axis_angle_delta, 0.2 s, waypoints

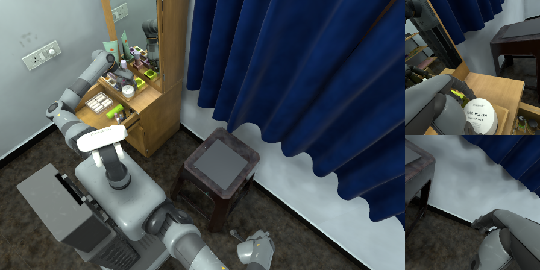R 338 -469 132, 0 0 -100, 97 -25 0, 96, tips 17 -13 122, 29 106 123, 6 107 125, -18 107 121. L 455 541 191, -12 -16 -98, -84 54 2, 40, tips 16 -7 124, 27 -82 125, 6 -45 63, -14 -43 56. Base. Camera -47 -330 1365, 43 28 -86, 68 -72 11

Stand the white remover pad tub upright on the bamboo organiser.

right position: 0.0 0.0 0.0
left position: 0.1 0.3 0.0; rotation: 0.15 0.99 0.00 1.0; gripper: 2.4; thumb: 0.1 -1.4 0.0; index: -0.1 1.4 -0.1; middle: 0.0 0.0 0.0; ring: 0.0 0.0 0.0
base: 0.0 0.0 0.0
